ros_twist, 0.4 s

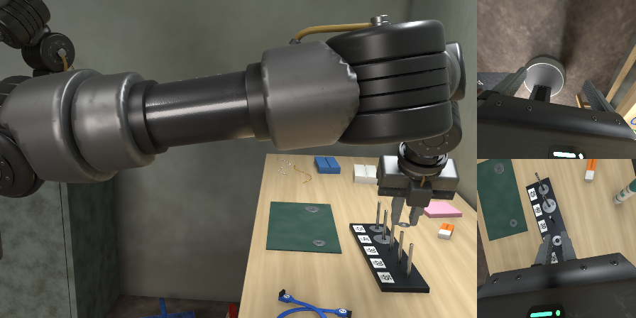R 438 -706 98, 49 5 -87, 9 -100 0, 18. L 455 -52 143, 0 0 -100, 0 -100 0, 110. Camera -375 -604 399, 94 21 -26, 22 -97 1

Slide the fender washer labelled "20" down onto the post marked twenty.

right_twist: {linear: {x: 0.006, y: 0.001, z: -0.018}, angular: {x: 0.00, y: 0.00, z: 0.00}}
right_gripper: {position: 0.010}
left_twist: {linear: {x: 0.000, y: 0.000, z: 0.000}, angular: {x: 0.00, y: 0.00, z: 0.00}}
left_gripper: {position: 0.110}
